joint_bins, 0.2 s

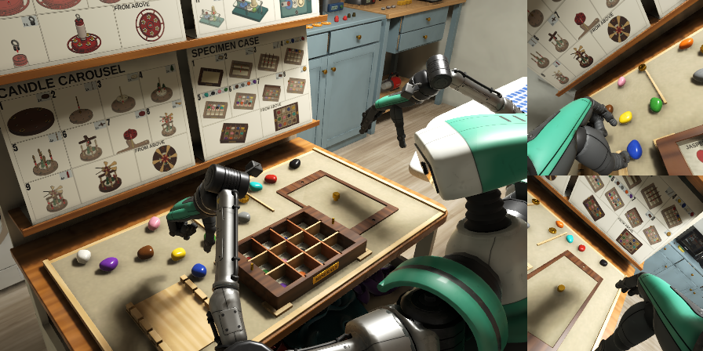R joints 145 73 -83 120 91 -92 47, 497 -255 186, 2 1 -100, 100 1 2, 96, tips 15 -12 123, 21 106 124, 4 106 125, -13 107 122, -28 104 102. L joints 101 67 -54 111 68 -89 44, 593 295 95, 2 -1 -100, -99 -11 -2, 29, tips 15 -16 124, 15 -77 126, 6 -44 74, -10 -40 66, -22 -39 60. Torso joints 81. Base. Camera -51 763 709, 60 -62 -50, -72 -70 1

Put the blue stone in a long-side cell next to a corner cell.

128 128 128 128 128 128 128 255 128 128 128 128 128 128 128 128 128 128 128 128 128 128 128 123 128 123 137 111 116 162 77 128 128 128 128 128 128 128 128 128 128 128 128 128 128 128 128 128 128 128
